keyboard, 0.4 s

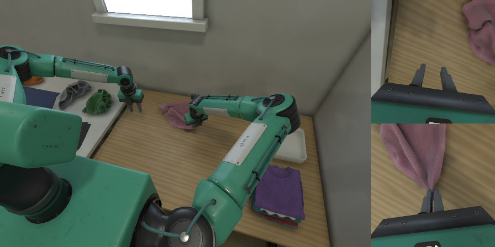R 3 811 659, -11 96 24, 94 2 35, 4. L -296 718 700, 0 100 0, 99 0 -11, 36. Base. Camera 871, -4 77 64, 100 5 0

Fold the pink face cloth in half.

R> d13 r2 s49 i1 q4 x4
